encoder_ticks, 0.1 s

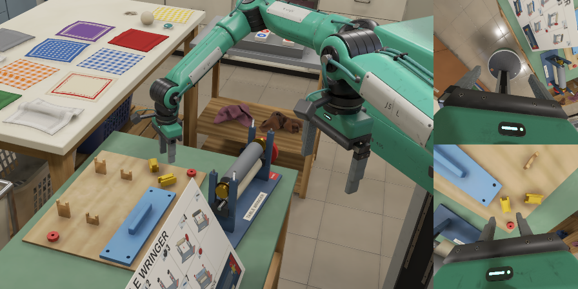R joints 63 85 -91 98 -97 63 13, 443 -584 123, -1 0 -100, 4 -100 0, 47. L joints 109 29 -82 118 112 -97 92, 421 56 492, 0 0 -100, 0 -100 0, 110. Torso joints 734. Base. Camera 952 572 999, -42 -72 -55, -87 48 4
2761,3012,1011,3162,944,2761,2194,47,3285,2376,1112,3394,3327,950,3094,110,734,0,0,2048

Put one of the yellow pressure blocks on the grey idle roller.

2728,2984,997,3129,931,2711,2196,47,3285,2377,1112,3395,3328,950,3094,110,734,0,0,2048
